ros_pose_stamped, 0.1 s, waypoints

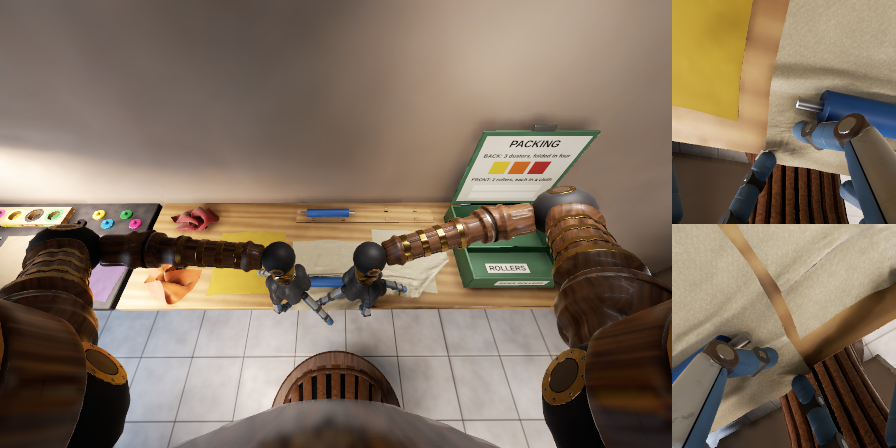R 378 -83 19, -3 0 -100, -99 -17 3, 30, tips 0 -22 179, 146 0 158, -1 27 181, -145 0 158. L 381 140 20, -1 0 -100, 83 -56 -1, 33, tips 0 27 179, 146 0 158, 0 -26 179, -146 0 158. Base. Head 0 56. Camera 104 0 871, 56 0 -83, 0 -100 0
right_pose: {position: {x: 0.3781, y: -0.0826, z: 0.0188}, orientation: {x: 0.765, y: -0.644, z: -0.010, w: 0.009}}
right_gripper: {position: 0.0295}
right_thumb: {thumb_x: 0.0000, thumb_y: -0.0222, thumb_z: 0.1787}
right_index: {index_x: 0.1458, index_y: 0.0000, index_z: 0.1575}
right_middle: {middle_x: -0.0005, middle_y: 0.0269, middle_z: 0.1809}
right_ring: {ring_x: -0.1454, ring_y: 0.0000, ring_z: 0.1582}
left_pose: {position: {x: 0.3812, y: 0.1400, z: 0.0200}, orientation: {x: -0.883, y: -0.469, z: 0.006, w: 0.004}}
left_gripper: {position: 0.0333}
left_thumb: {thumb_x: 0.0000, thumb_y: 0.0266, thumb_z: 0.1790}
left_index: {index_x: 0.1458, index_y: 0.0000, index_z: 0.1575}
left_middle: {middle_x: -0.0002, middle_y: -0.0263, middle_z: 0.1788}
left_ring: {ring_x: -0.1458, ring_y: 0.0001, ring_z: 0.1575}
base: {forward: 0.0000, left: 0.0000, turn_left: 0.000}
head: {pan: -0.001, tilt: 0.978}

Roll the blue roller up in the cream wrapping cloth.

right_pose: {position: {x: 0.3786, y: -0.0827, z: 0.0206}, orientation: {x: 0.766, y: -0.643, z: -0.006, w: 0.005}}
right_gripper: {position: 0.0111}
right_thumb: {thumb_x: 0.0000, thumb_y: -0.0289, thumb_z: 0.1806}
right_index: {index_x: 0.1467, index_y: 0.0000, index_z: 0.1575}
right_middle: {middle_x: 0.0025, middle_y: 0.0022, middle_z: 0.1666}
right_ring: {ring_x: -0.1464, ring_y: 0.0000, ring_z: 0.1575}
left_pose: {position: {x: 0.3803, y: 0.1399, z: 0.0218}, orientation: {x: -0.883, y: -0.469, z: 0.000, w: 0.001}}
left_gripper: {position: 0.0414}
left_thumb: {thumb_x: 0.0000, thumb_y: 0.0332, thumb_z: 0.1807}
left_index: {index_x: 0.1457, index_y: 0.0000, index_z: 0.1575}
left_middle: {middle_x: -0.0002, middle_y: -0.0274, middle_z: 0.1788}
left_ring: {ring_x: -0.1461, ring_y: 0.0001, ring_z: 0.1573}
base: {forward: 0.0001, left: 0.0002, turn_left: 0.000}
head: {pan: 0.006, tilt: 0.976}
